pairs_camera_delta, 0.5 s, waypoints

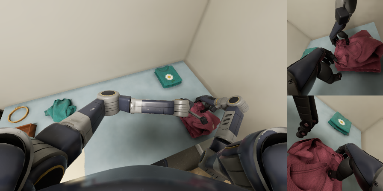R 383 81 734, -8 59 80, -35 -77 53, 44, tips 15 15 124, 21 74 125, 4 74 125, -13 73 122, -27 75 109. L 251 104 645, 8 58 81, -64 66 -41, 40, tips 15 -19 124, 21 -74 126, 4 -74 125, -12 -75 122, -28 -77 109. Base. Head 0 58. Camera 730, 0 -53 -85

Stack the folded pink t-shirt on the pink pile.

R: position x=+0 y=+0 z=+0 rotation rx=-0.1 ry=-0.1 rz=+0.0 grip=-27 thumb thumb_x=+1 thumb_y=+17 thumb_z=-1 index index_x=+0 index_y=-10 index_z=-1 middle middle_x=+0 middle_y=-7 middle_z=-1 ring ring_x=+0 ring_y=-10 ring_z=+0 little little_x=+0 little_y=-10 little_z=+0 | L: position x=+0 y=+0 z=+0 grip=+1 thumb thumb_x=+0 thumb_y=+0 thumb_z=+0 index index_x=+0 index_y=+0 index_z=+0 middle middle_x=+0 middle_y=+0 middle_z=-1 little little_x=+0 little_y=+0 little_z=+0 | base forward=+0 left=+0 turn_left=+0.0
